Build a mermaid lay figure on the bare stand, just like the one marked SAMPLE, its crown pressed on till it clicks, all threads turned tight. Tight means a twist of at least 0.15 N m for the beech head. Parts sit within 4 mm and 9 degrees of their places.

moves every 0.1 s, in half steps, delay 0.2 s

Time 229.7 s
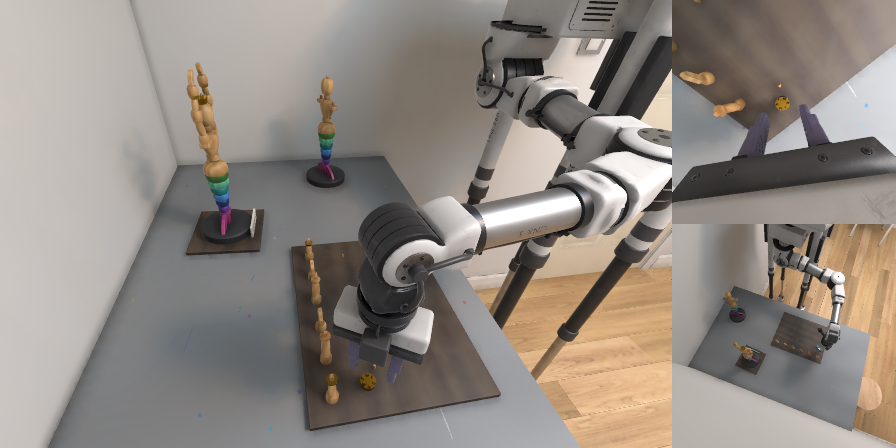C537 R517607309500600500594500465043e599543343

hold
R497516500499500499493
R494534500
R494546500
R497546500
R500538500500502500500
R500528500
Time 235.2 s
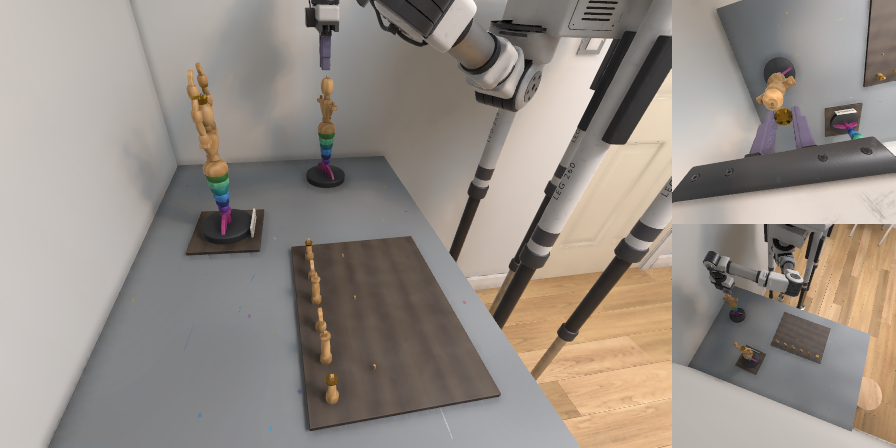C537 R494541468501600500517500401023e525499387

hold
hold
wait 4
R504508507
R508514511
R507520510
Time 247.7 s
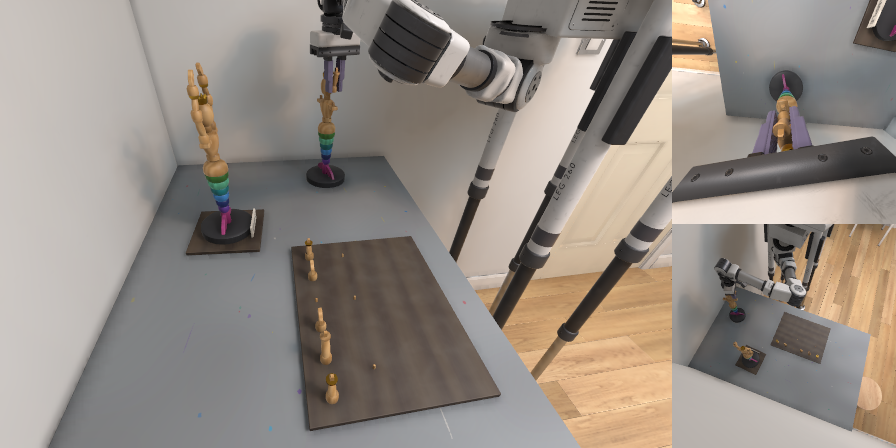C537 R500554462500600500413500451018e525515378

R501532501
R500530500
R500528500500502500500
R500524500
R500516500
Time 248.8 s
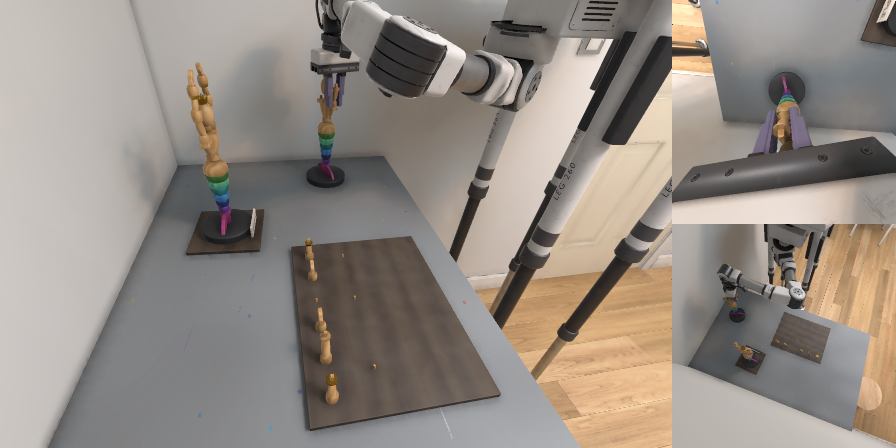C537 R500563462500600500412500453018e524519377

hold
hold
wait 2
R500474500e503482503
R499448499500496500500e506466506
R500430494500484500500
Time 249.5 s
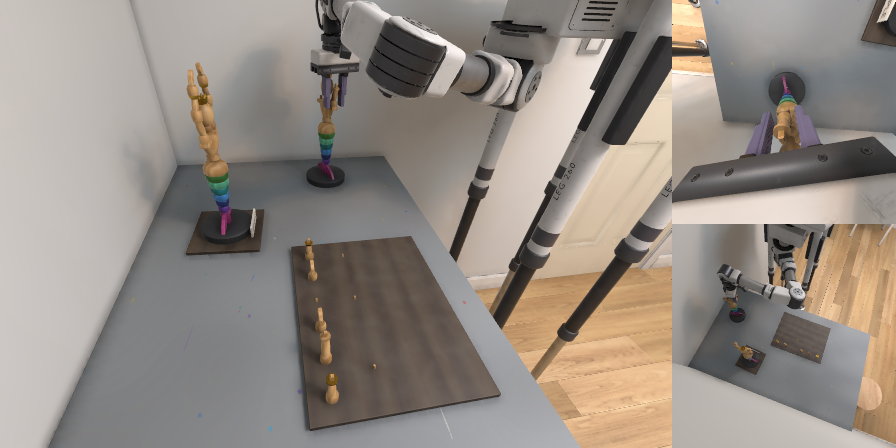C537 R500562462500600500412500453031e524518377

R506430486499468499500
R515448455499442499500
R526474423500420500500
R533498393500412500500e605482413
R538514378501414499500e622494411
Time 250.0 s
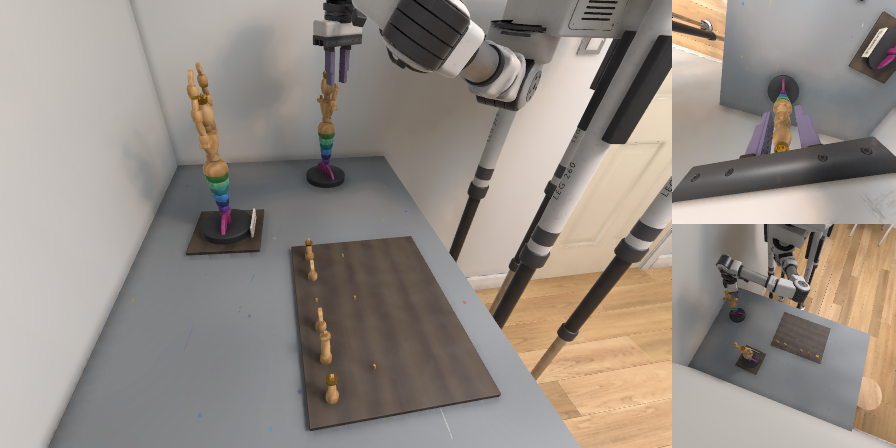C537 R503547453500600500438500422031e534508371

R537524371501418499500e630508416
R534530371499424499500e633516428
R531536371499426499500e631520443
R528538370499426499500e631522455
R525540370499426499500e625520469
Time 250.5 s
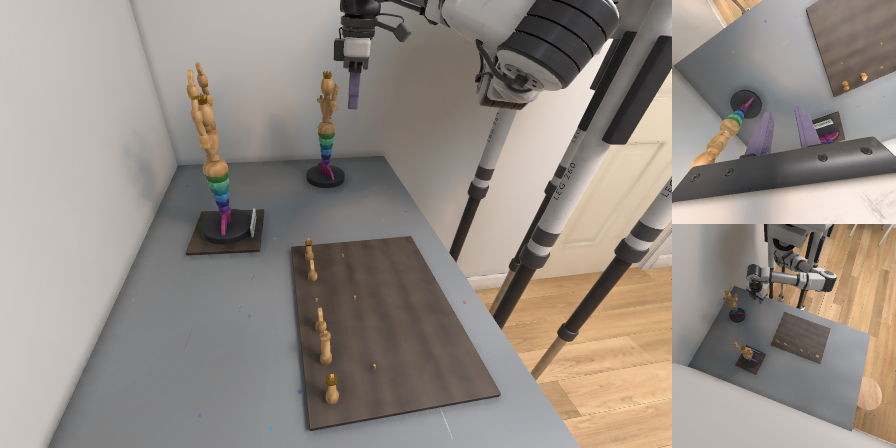C537 R512554420500600500507500400031e568510351

R521544372499426499500e616522480
R515548372500422500500e602520491
R511550373499418499500
R507550374499414499500
R503552378497410500500
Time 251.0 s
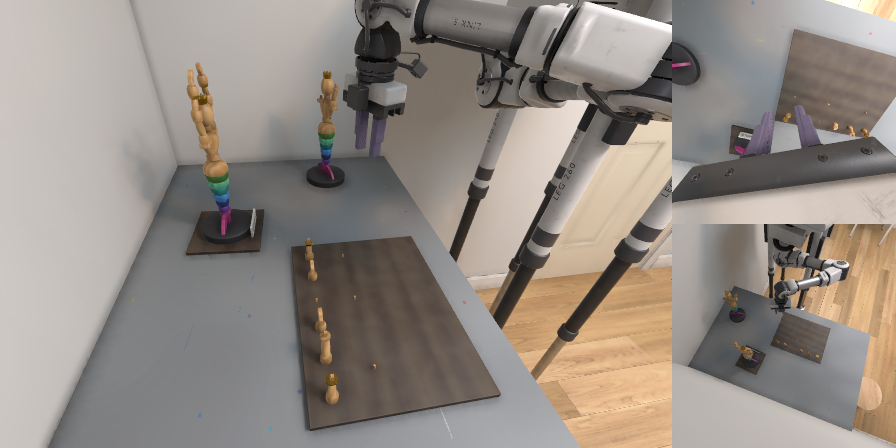C537 R518566386501600501571500429031e597516346

R497550387499406501500
R489548397500406500500
R484546408500406500500
R482544418499408499500
R479540426497408500500
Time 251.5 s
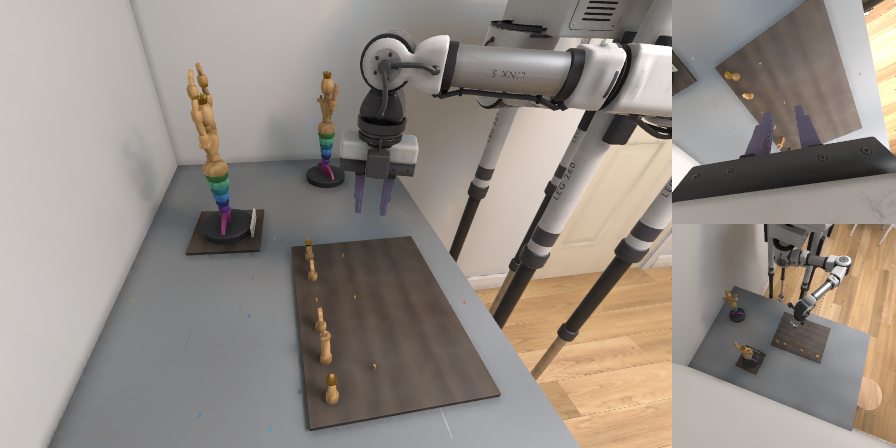C537 R517579357501600501600499506031e605519346

R476536434497406500500
R476534443500406500500
R476532449500408500500
R475530454499408501500
R475526460497406500500
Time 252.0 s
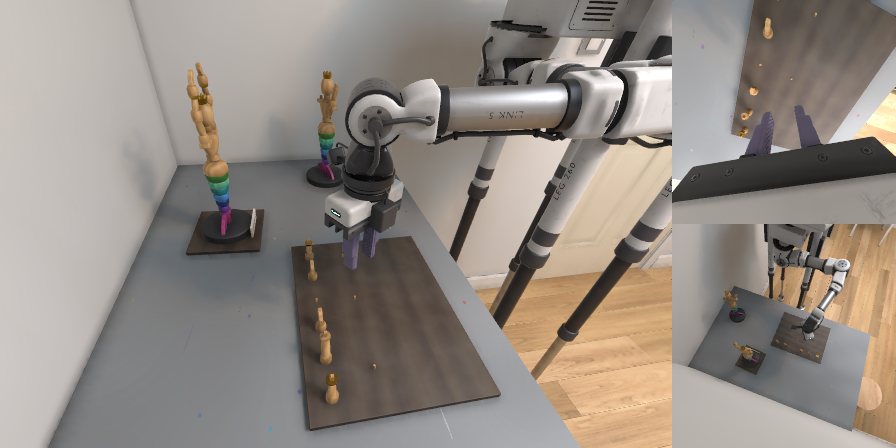C537 R512588342501600501567499574031e601521345

R478524463500406500500
R478524466500406500500
R479522470500406500500
R481520471499406499500
R482518473497406500500
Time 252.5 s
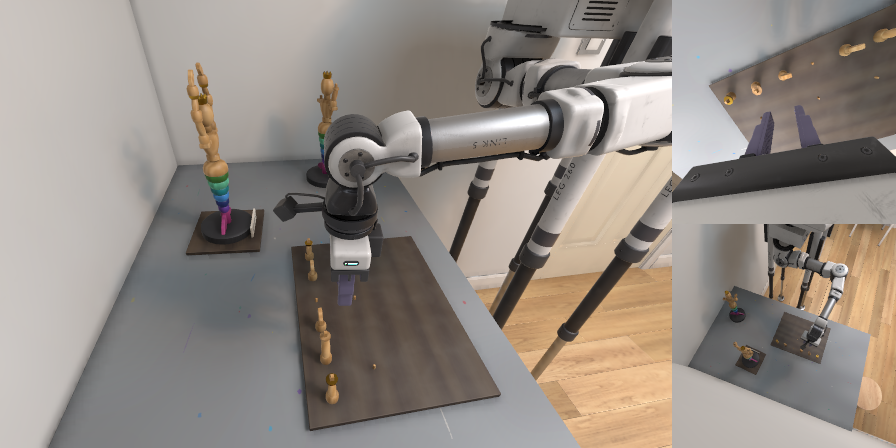C537 R506595330501600501479499598031e592523344

R484518474499406501500
R486516477500406500500
R488516479500406500500
R488514479499406499500
R491514479499410499500
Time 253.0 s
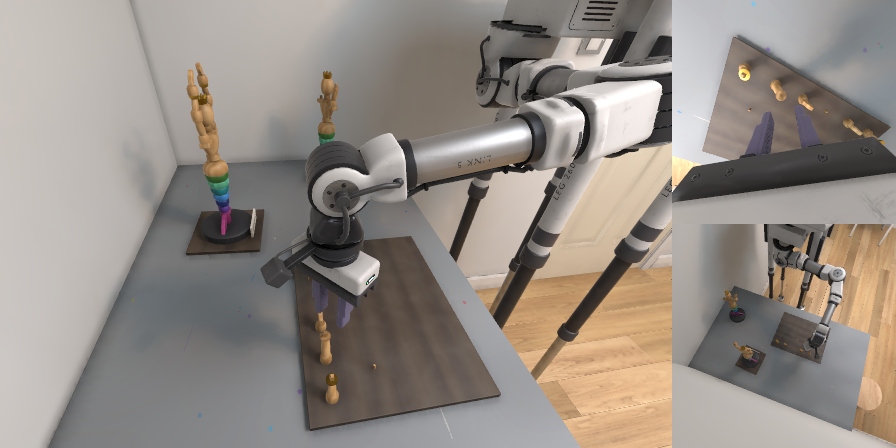C537 R501599324500600500412500548031e586523344

R493510481499422501500
R495508486499436501500
R496504490500458500500
R499502496500478500500
hold
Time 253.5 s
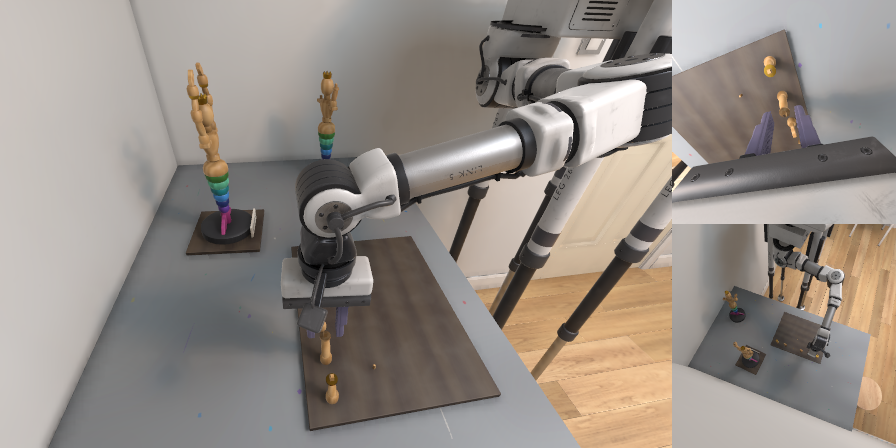C537 R500602319500600500401500486031e583523345

R501500499
hold
hold
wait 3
R503518503
R504534504500498500500
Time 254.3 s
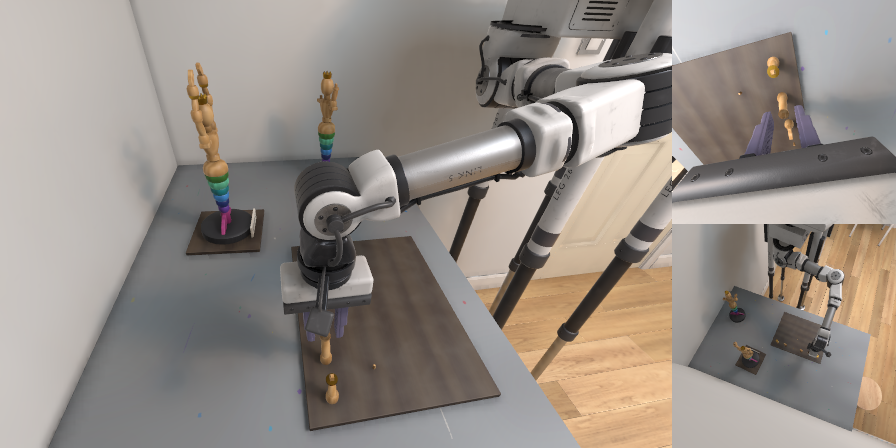C537 R500602319500600500402500482031e583523345

R503544506
R501546504
R501546501
R500542500
R500536500
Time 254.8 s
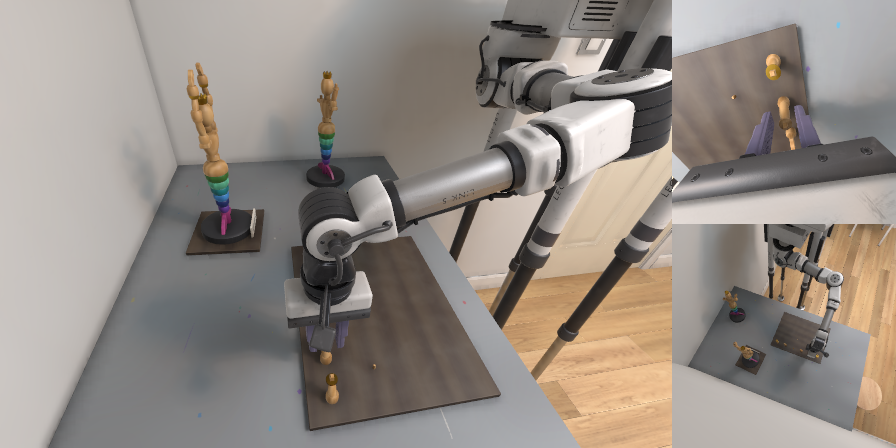C537 R500613320500600500402500481031e582528344

R500528500
R500516500
hold
hold
hold
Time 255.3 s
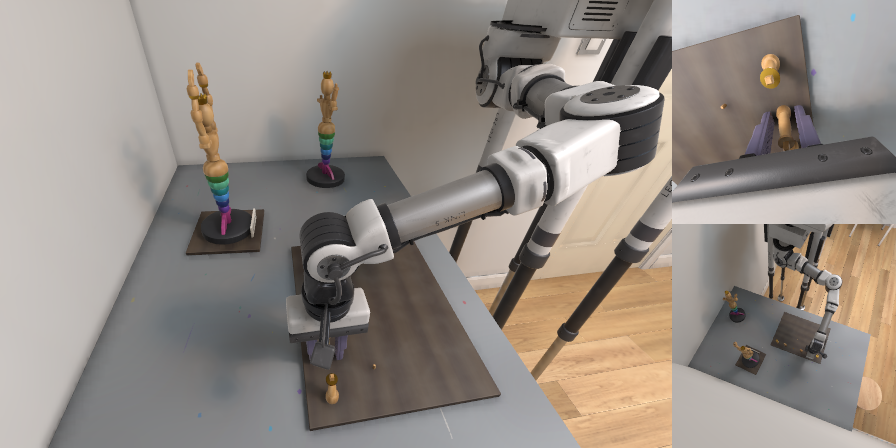C537 R500619320500600500402500481031e581531344

R500500500500500500480
hold
hold
hold
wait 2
R500486500500500500493
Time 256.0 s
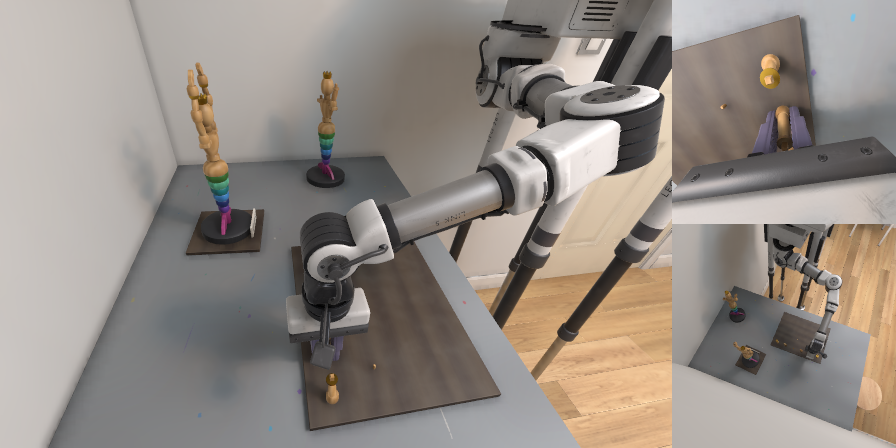C537 R500619320500600500402500481018e582531344

R500462500
R500446500500518500500
R500446500500552500500
R500454500501580499500
R500460503501592499500
R500462503500594500500
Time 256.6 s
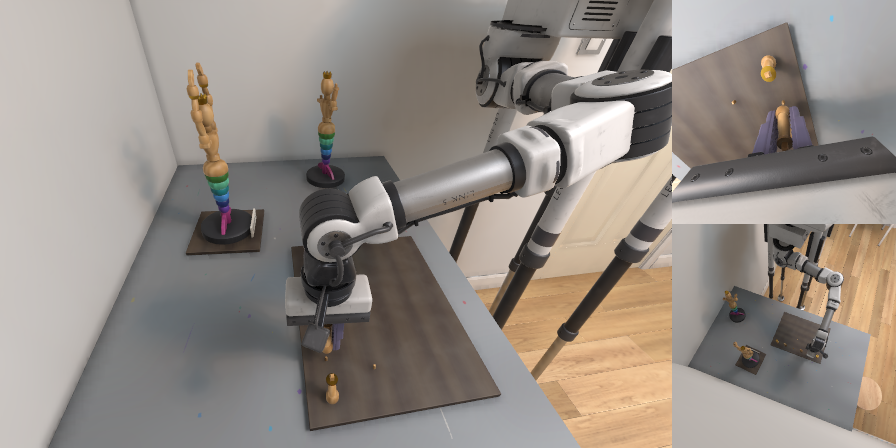C537 R500608320500600500400500506018e583526344

R501464504500596500500
R500464506500596500500
R498468510500596500500e507502499
R497468514501596501500
R495472518501596501500
